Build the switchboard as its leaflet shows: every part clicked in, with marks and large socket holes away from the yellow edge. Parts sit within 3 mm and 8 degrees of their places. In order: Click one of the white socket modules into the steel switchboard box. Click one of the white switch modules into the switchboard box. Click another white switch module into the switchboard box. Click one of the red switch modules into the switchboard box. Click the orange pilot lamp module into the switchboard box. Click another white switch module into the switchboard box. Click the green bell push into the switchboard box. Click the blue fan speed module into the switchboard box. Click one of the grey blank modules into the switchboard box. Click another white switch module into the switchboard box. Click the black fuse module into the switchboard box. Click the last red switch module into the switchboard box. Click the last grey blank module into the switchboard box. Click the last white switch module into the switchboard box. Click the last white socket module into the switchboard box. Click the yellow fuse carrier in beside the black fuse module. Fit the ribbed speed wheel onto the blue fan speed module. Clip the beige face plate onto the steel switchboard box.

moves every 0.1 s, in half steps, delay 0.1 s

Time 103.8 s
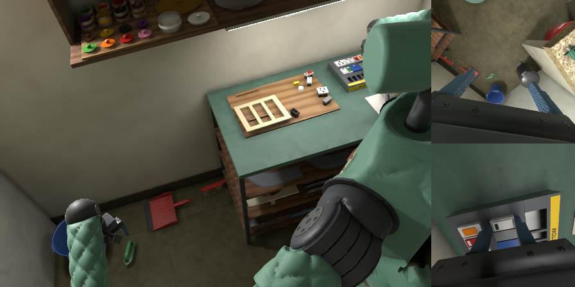C549 R665803622500600500526501403045e694680519 L386749361500600500435500424110e433706244

hold
R500492498500500500507
R500478498
R496460494
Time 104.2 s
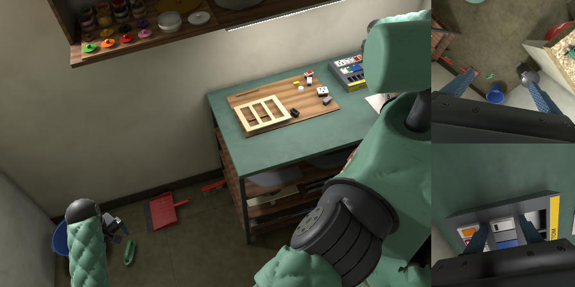C549 R665802622500600500526500403062e694679519 L386749361500600500435500424110e433706244

R471446477502498500500
R442444457502494500500
R419458440500492500500
R407478430498492500500
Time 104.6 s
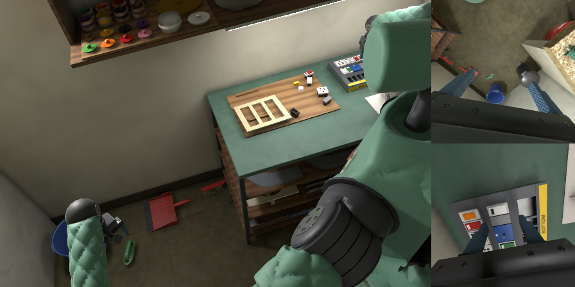C549 R653792614500600501529501404062e698667517 L386749361500600500435500424110e433706244

R401492429498492500500
R399498429500492502500
R399498429500490502500
R396496427500490500500
